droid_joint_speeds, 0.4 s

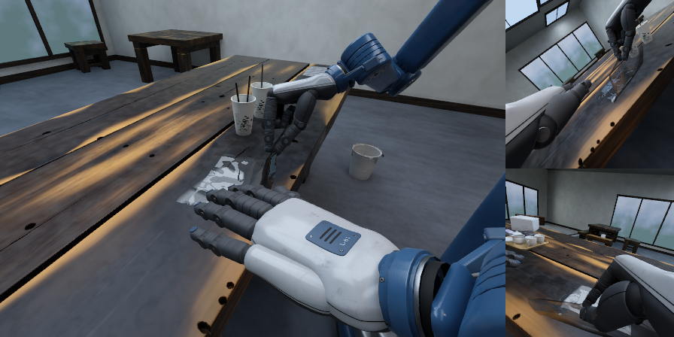R joints -17 36 -9 138 -6 -67 77, 566 -300 924, 42 25 -87, 79 -57 22, 0, tips 21 56 177, 23 75 179, 9 64 89, -14 61 79, -31 60 72. L joints 65 40 -95 103 62 -20 4, 674 -25 879, 13 -28 -95, -39 87 -31, 42, tips 79 -147 106, 38 -204 137, 6 -218 144, -25 -206 138, -56 -171 126. Torso joints 470. Camera 783 153 1210, -28 -77 -58, -94 33 2

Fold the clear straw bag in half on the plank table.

[0.44, 0.17, 0.21, -0.28, 1.13, -0.41, -0.12, 1.00, 0.000, 0.000, 0.000, 0.000, 0.000, 0.000, 0.000, 0.000, 0.000, 0.000, 0.000, 0.000, 0.000, 0.000, 0.000, 0.00, 0.00, 0.00, 0.00, -0.01, 0.00, 0.00, 0.69, 0.000, 0.000, 0.000, 0.000, 0.000, 0.000, 0.000, 0.000, 0.000, 0.000, 0.000, 0.000, 0.000, 0.000, 0.000, 0.000]
